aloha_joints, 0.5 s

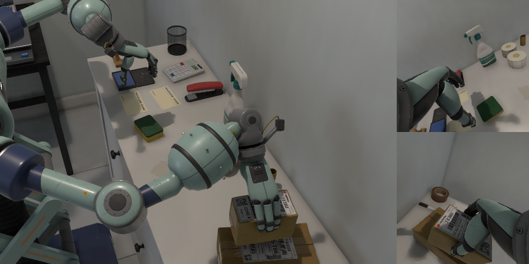R joints 78 45 -57 68 32 -115 104, 633 -498 198, 12 -2 -99, -16 -99 0, 74, tips 15 2 125, 21 92 126, 4 92 125, -12 92 121. L joints 93 31 -79 122 60 -104 93, 495 74 220, 0 0 -100, -99 -17 0, 84, tips 15 3 124, 21 -96 125, 4 -96 126, -12 -97 121. Torso joints 355. Camera 245 -1014 1012, 28 68 -68, 93 -37 2
[1.622, 0.547, -1.382, 2.122, 1.054, -1.811, 1.621, 0.87, 0.015, 0.003, 0.124, 0.021, -0.096, 0.125, 0.004, -0.096, 0.126, -0.012, -0.097, 0.121, 1.356, 0.783, -0.990, 1.195, 0.558, -2.013, 1.818, 0.78, 0.015, 0.002, 0.125, 0.021, 0.092, 0.126, 0.004, 0.092, 0.125, -0.012, 0.092, 0.121, 0.355]

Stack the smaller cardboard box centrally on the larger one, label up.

[1.622, 0.548, -1.382, 2.123, 1.054, -1.811, 1.621, 0.88, 0.015, 0.003, 0.124, 0.021, -0.096, 0.125, 0.004, -0.096, 0.126, -0.012, -0.098, 0.122, 1.369, 0.740, -0.988, 1.019, 0.511, -1.970, 1.850, 0.62, 0.014, 0.032, 0.122, 0.020, 0.075, 0.126, 0.005, 0.083, 0.124, -0.013, 0.087, 0.122, 0.355]
